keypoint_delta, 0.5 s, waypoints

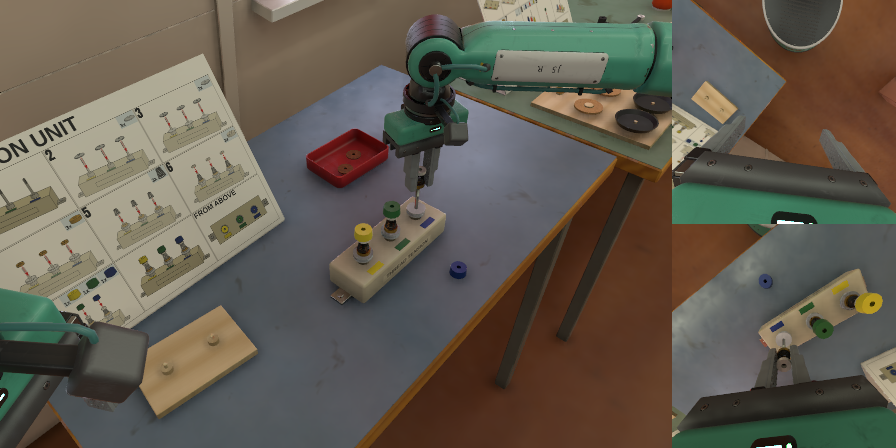R 112 516 635, -1 100 1, -91 -1 -42, 19. L -187 329 122, 0 100 0, -24 0 -97, 110. Base. Camera 636, -2 69 72, 100 3 0

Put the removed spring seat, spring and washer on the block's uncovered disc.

R501508501492499496506499502 L500500500500500500500500500 B500500500
